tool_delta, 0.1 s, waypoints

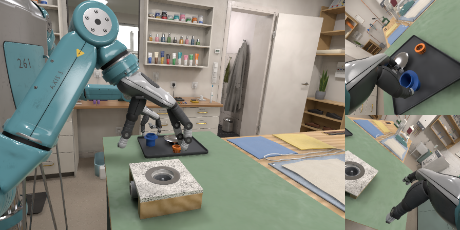R -28 156 400, 0 100 0, 98 0 18, 96, tips 15 -12 123, 21 106 124, 4 106 125. L -83 349 1002, 0 100 0, -94 0 -35, 36, tips 15 -12 125, 15 -82 126, 7 -43 74. Base. Camera 413, 1 24 97, 100 -6 0

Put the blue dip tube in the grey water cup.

R500500500 L500500500500500500497t500495500i500502500m500500500 B500500500
